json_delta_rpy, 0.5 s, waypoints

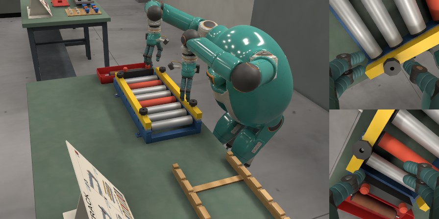R 388 -212 164, 0 0 -100, 81 59 0, 56, tips 0 -37 146, 12 36 146, -12 36 147. L 375 148 159, 0 0 -100, -58 -81 0, 56, tips 0 37 146, 12 -35 146, -12 -36 147. Base. Camera 927 1214 796, -34 -79 -51, -93 37 3

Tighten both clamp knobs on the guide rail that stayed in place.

{"right": {"position": {"x": -48.8, "y": 1.0, "z": -37.9}, "rotation": {"roll": 0.3, "pitch": 0.3, "yaw": 30.8}, "thumb": {"thumb_x": 0.0, "thumb_y": -0.7, "thumb_z": -0.4}, "index": {"index_x": 0.0, "index_y": 0.8, "index_z": -0.1}, "middle": {"middle_x": 0.0, "middle_y": -0.8, "middle_z": -0.2}}, "left": {"position": {"x": -30.6, "y": 0.3, "z": -38.9}, "rotation": {"roll": -0.2, "pitch": 0.2, "yaw": 12.0}, "grip": 0.45, "thumb": {"thumb_x": 0.0, "thumb_y": 0.3, "thumb_z": -0.3}, "index": {"index_x": 0.0, "index_y": -0.3, "index_z": 0.0}, "middle": {"middle_x": 0.0, "middle_y": 0.4, "middle_z": -0.4}}, "base": {"forward": 0.0, "left": 0.2, "turn_left": 0.0}}
